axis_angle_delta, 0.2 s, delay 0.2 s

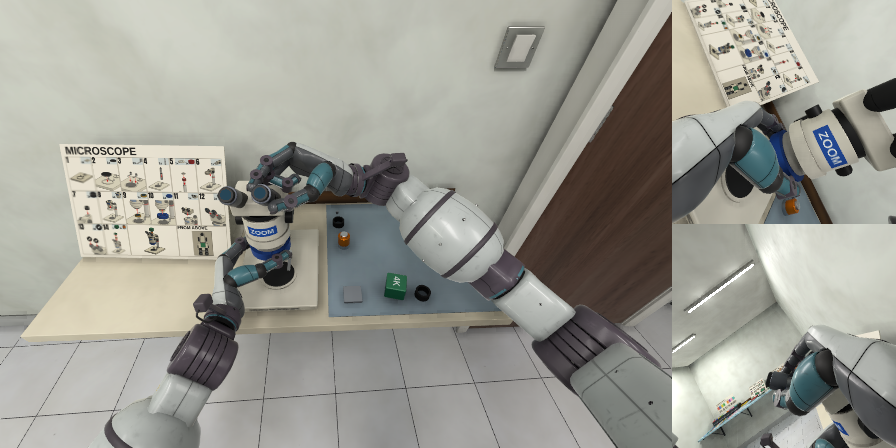R 618 89 1065, -75 66 -8, 56 69 46, 14, tips 22 34 153, 23 82 155, 9 56 79. L 679 123 868, 69 -72 -2, -71 -68 17, 86, tips 20 -12 156, 34 -114 157, 9 -121 155. Base. Head -3 43. Camera 232 -4 1351, 73 -4 -68, -5 -100 0

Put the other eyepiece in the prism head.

right position: 0.1 0.0 0.0; rotation: 0.71 0.18 0.69 1.6; gripper: 0.0; thumb: 0.1 0.5 -0.1; index: 0.1 -0.5 -0.1; middle: 0.0 0.0 0.0
left position: 0.0 0.0 0.0; gripper: 7.0; thumb: 0.1 -0.9 0.1; index: -0.1 0.9 0.1; middle: 0.0 0.1 0.0
base: 0.0 0.0 0.0
